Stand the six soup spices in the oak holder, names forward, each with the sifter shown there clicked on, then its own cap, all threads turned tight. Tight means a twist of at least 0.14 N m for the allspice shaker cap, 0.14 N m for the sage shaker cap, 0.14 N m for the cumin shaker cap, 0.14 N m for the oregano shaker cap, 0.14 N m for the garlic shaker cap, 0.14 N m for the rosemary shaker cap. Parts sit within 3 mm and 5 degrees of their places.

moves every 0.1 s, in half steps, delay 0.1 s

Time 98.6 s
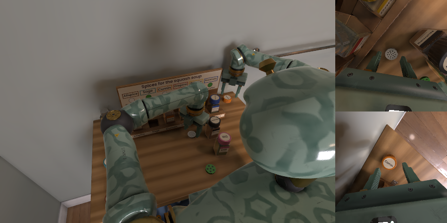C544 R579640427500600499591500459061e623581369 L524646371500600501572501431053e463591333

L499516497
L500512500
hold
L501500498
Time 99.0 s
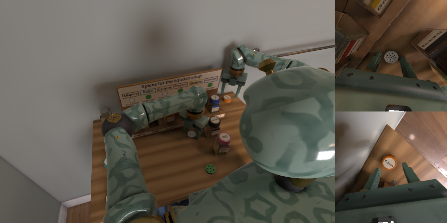C544 R579640427500600499591500459061e623581369 L524650371500600501572501431053e463593333

hold
L501498498500500500472
hold
hold
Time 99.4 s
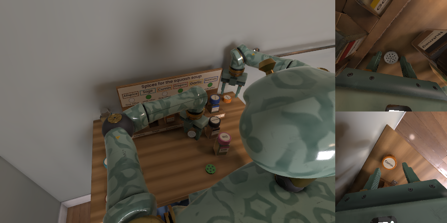C544 R579640427500600499591500459061e623581369 L525650371500600501572501431039e463594333

hold
L500488500500498500500
L500468500500494500500
L498442499500484500500
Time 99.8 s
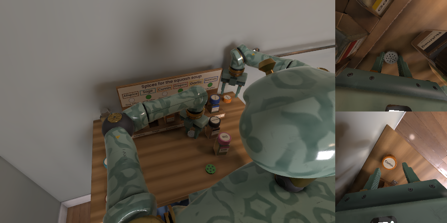C544 R579640427500600499591500459061e623581369 L525649371500600501573501431036e463593333

L496422499500472500500
L492412504500464500500
L487410508500462500500
L476414513500462500500
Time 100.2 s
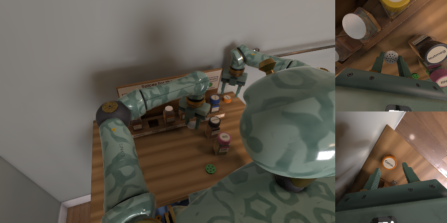C544 R579640427500600499591500459061e623581369 L524633372500600501585501448036e463581333

L465420521500462500500
L453436532500464500500
L438460542498464499500e485484488
L428482547500462500500
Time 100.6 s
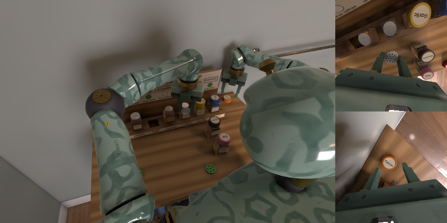C544 R579640427500600499591500459061e623581369 L515618377500600501596500473036e462568330

L425496550500462500500
L436508543502468501500
L456520529502476501500
L476522513502486501500
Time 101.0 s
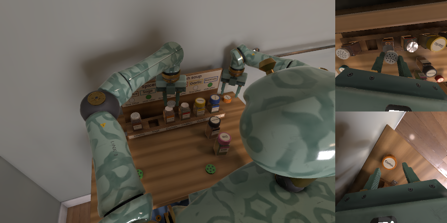C544 R579640427500600499591500459061e623581369 L501618387500600501600500497036e459569329

hold
L500502500
L503498499500500500500
hold
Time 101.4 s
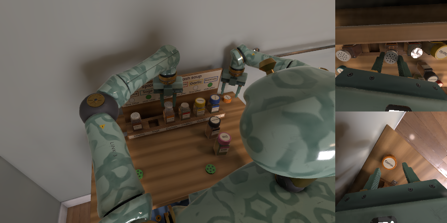C544 R579640427500600499591500459061e623581369 L499620388500600501600500501036e458571329

L501506498
L503518499498498499500
L504524499
L502522501
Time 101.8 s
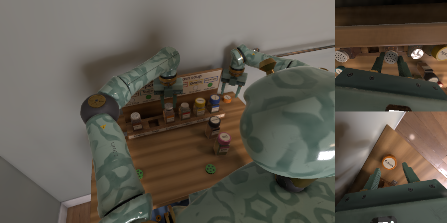C544 R579640427500600499591500459061e623581369 L500623388500600500600500502036e458572329

L500520500
L501520498500500500500
L501522498
L501524498
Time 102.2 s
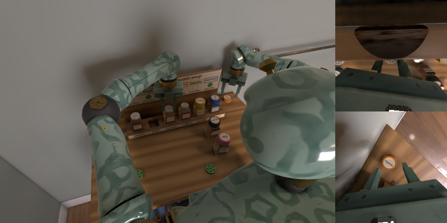C544 R579640427500600499591500459061e623581369 L500626388500600501600500503036e458574330

L501528498
hold
L502520501
L502506501
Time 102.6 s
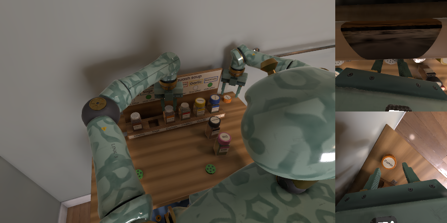C544 R579640427500600499591500459061e622581369 L500626388500600501600500503037e457574330

L502494501
L501484498498500499500
L501480498
hold
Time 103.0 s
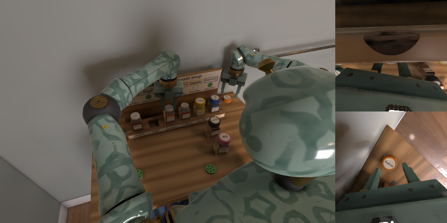C544 R579640427500600499591500459061e623581369 L500625388500600500600500502036e458574330

L501494498
hold
hold
L501506498
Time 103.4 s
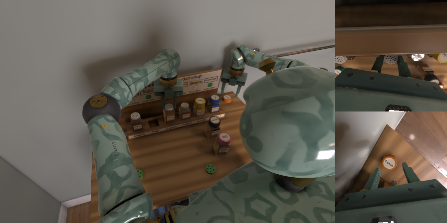C544 R579640427500600499591500459061e623581369 L500624388500600500600500502036e458573330

L501514498
L501512498
L501504498500500500514
hold
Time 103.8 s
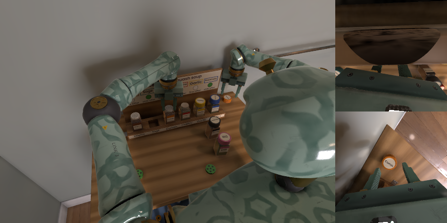C544 R579640427500600499591500459061e623581369 L500626388500600500600500502039e458574330

hold
hold
R500502500 L500496500
R499514504 L501480498
R497526509 L500462494
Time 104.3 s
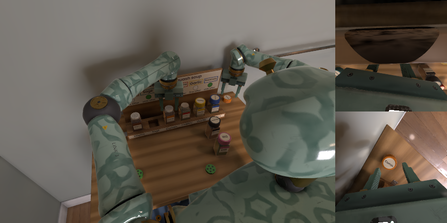C544 R579640427500600499591500459061e623581369 L500626388500600500600500502050e458574330

R497530508 L502450469
R499528504 L506448441500500500508
R500520500 L511462415
R501512498503500499478 L513480403
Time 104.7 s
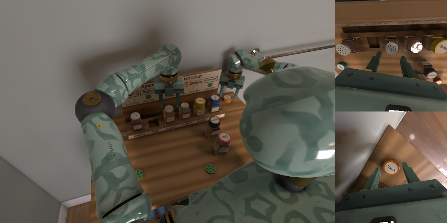C544 R579646429500600498591500459061e620584370 L501617382500600500600500502058e455567327

L513494397
L513498397
L512500394
L511500396
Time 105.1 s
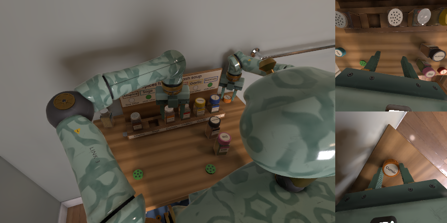C544 R579648429500600499591499459044e621585370 L503614362500600501600500502058e446562319

R501498498500500500491 L513500398497500501500
R501496498 L513502405e481488476
R501476498500498500500 L510508429
R501452498500496500500 L506514460
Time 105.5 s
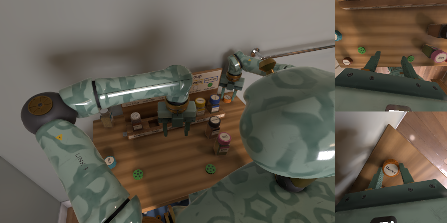C544 R579647429500600499591499459044e621585370 L506615342499600500600501502058e441557312

R499422496500492500500 L502510482
R501400490500488500500
R503388480500484500500
R506394466498484499500
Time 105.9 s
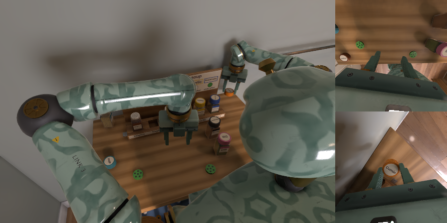C544 R579633428500600500593500464044e622577369 L507617337499600500600501502058e440558311

R509416439498484499500
R506444417498484499500e565476472
R476472411499484502500e543494486
R440490417497486501500e508498496
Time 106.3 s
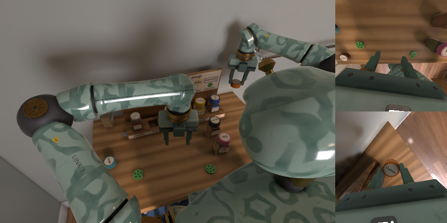C544 R580615417501600500597499476044e630567365 L507617337500600499600500502058e440558311

R411500433498486499500e469498510
R397502449498484499500e443496516
R392502457499484502500
R390500463499484502500
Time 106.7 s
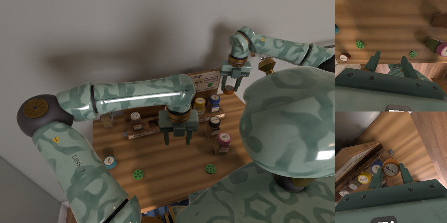C544 R564614403501600499599499486044e626567366 L507617337500600499600500502058e440558311

R389500467499484502500
R387500471500484500500
R389500473502484501500
R388500475501484503500
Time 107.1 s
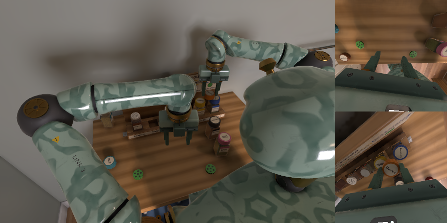C544 R542614396501600499600499498044e608566368 L507617337499600499600501502058e440558311

R390500476499484502500
R389498478499484502500
R389498478502486501500
R394500477502486501500
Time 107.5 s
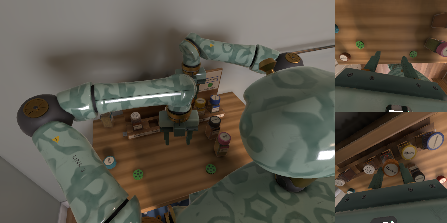C544 R518615391501600498600499509044e585565365 L507617337499600499600501502058e440558311

R419504482502488501500
R448508490501492503500
R478506496
hold
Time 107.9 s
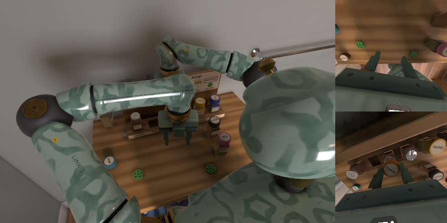C544 R501615387501600499598500518044e567567357 L506617336500600499600500502058e440558311

R500498500
hold
hold
R503516499501500498500
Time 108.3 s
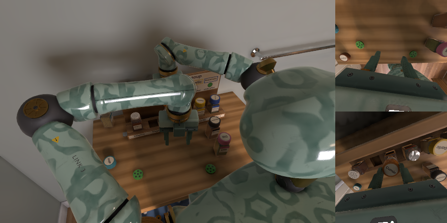C544 R500616387500600499598500518044e566568357 L507617336500600499600500502058e440558311

R503532499
R502538501
R502534501
R503526499
